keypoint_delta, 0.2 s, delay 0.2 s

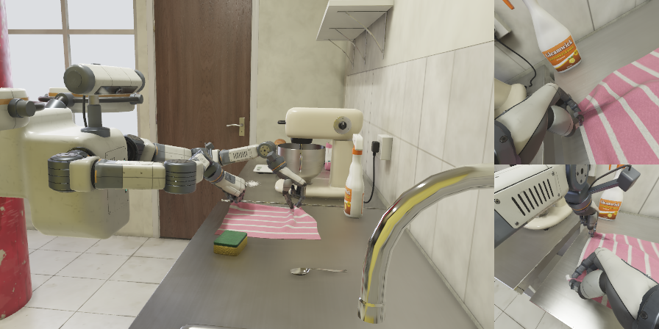R -39 391 1357, -1 84 54, 100 1 0, 0, tips 16 40 123, 16 55 124, 6 45 64, -10 43 56, -22 42 51. L 173 410 1351, -3 98 -20, -100 -1 8, 0, tips 16 -39 122, 17 -54 123, 6 -43 65, -10 -41 58, -21 -40 53. Camera 1333, 0 19 98, 100 -2 0

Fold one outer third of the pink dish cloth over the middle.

R500500500t500503499i500495499m500500500r500500500l500500500 L499502501499500500499500500t501488497i502511497m500498498r499498498l500500499
